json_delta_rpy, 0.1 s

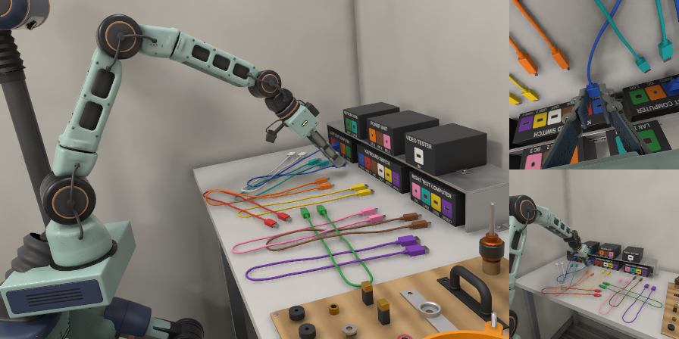R 657 213 48, 58 13 -81, -21 98 0, 19. Base. Camera 464 -976 444, -2 95 -32, 99 -3 -14

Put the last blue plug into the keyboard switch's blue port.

{"arm": {"position": {"x": 11.0, "y": 2.3, "z": 0.1}, "grip": 0.00}}
